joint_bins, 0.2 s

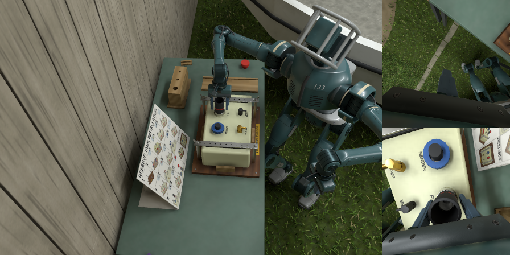R joints 110 80 -101 126 -83 83 6, 374 -302 189, 16 14 -98, 65 -76 0, 61. L joints 120 53 -106 84 -73 100 0, 491 331 291, -1 0 -100, -51 -86 0, 0. Torso joints 307. Base. Camera 1258 589 1593, -39 -50 -78, -73 68 -8

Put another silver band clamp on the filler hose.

139 123 142 121 145 147 129 142 128 128 128 128 128 128 128 0 128 128 128 128
